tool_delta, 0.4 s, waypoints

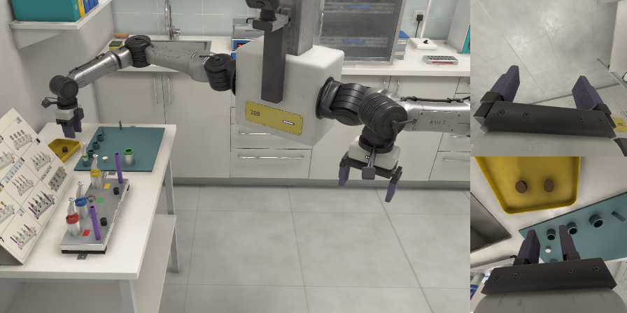R -582 755 1382, 0 100 0, 20 0 98, 36. L 299 548 772, 0 100 0, -84 0 54, 94. Base. Camera 851, 1 53 85, 100 -2 0

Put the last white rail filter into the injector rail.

R410481488500499500500 L500500500 B500500500
